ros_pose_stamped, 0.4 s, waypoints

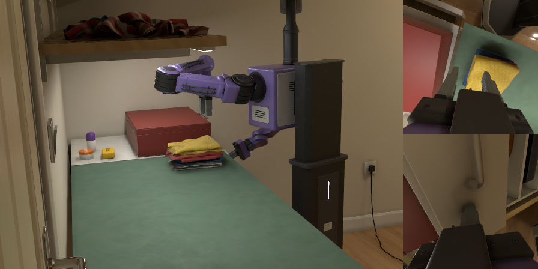R 510 20 694, 28 85 -45, -14 -43 -89, 0. L 361 223 982, 0 0 -100, -98 17 0, 51. Base. Camera -1545 1453 1398, 82 -52 -22, -54 -84 -4
right_pose: {position: {x: 0.5101, y: 0.0204, z: 0.6940}, orientation: {x: -0.840, y: 0.136, z: -0.084, w: 0.518}}
right_gripper: {position: 0.0000}
left_pose: {position: {x: 0.3609, y: 0.2235, z: 0.9824}, orientation: {x: -0.643, y: 0.766, z: -0.002, w: 0.001}}
left_gripper: {position: 0.0512}
base: {forward: 0.0000, left: 0.0000, turn_left: 0.000}

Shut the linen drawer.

right_pose: {position: {x: 0.5160, y: 0.0399, z: 0.6938}, orientation: {x: -0.840, y: 0.134, z: -0.084, w: 0.519}}
left_pose: {position: {x: 0.3610, y: 0.2239, z: 0.9823}, orientation: {x: -0.643, y: 0.766, z: -0.002, w: 0.000}}
